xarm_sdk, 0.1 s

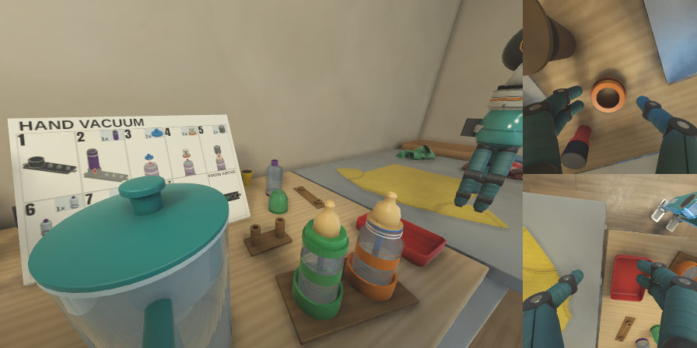R 456 -435 914, 0 0 -100, -53 85 0, 76, tips 0 -47 146, 12 46 146, -12 46 147. L 435 460 814, 1 3 -100, -10 -99 -3, 76, tips 0 47 146, 12 -46 147, -12 -46 146. Base. Head -5 21. Camera 200 -9 1064, 93 -9 -35, -10 -100 0
right.set_servo_cartesian([456.1, -434.5, 914.4, 179.8, -0.1, -147.8])
right.set_gripper_position(510)
right.move_thumb(0.0, -47.0, 145.6)
right.move_index(11.5, 45.7, 146.4)
right.move_middle(-11.5, 45.9, 146.8)
left.set_servo_cartesian([435.4, 459.8, 814.2, -178.4, -0.2, -6.0])
left.set_gripper_position(513)
left.move_thumb(0.0, 47.3, 145.7)
left.move_index(11.5, -46.4, 146.9)
left.move_middle(-11.5, -45.6, 146.4)
base.move(0.0, 0.0, 0.0)
head.move(-5.5, 20.7)

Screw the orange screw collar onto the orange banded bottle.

right.set_servo_cartesian([456.0, -434.8, 914.4, 179.8, 0.0, -147.8])
right.set_gripper_position(512)
right.move_thumb(0.0, -47.2, 145.6)
right.move_index(11.5, 45.2, 146.4)
right.move_middle(-11.5, 45.9, 146.7)
left.set_servo_cartesian([434.8, 460.1, 800.0, -178.3, -0.3, -6.0])
left.move_thumb(0.0, 47.2, 145.8)
left.move_index(11.5, -46.3, 147.0)
left.move_middle(-11.5, -46.3, 146.4)
base.move(0.0, -0.1, 0.0)
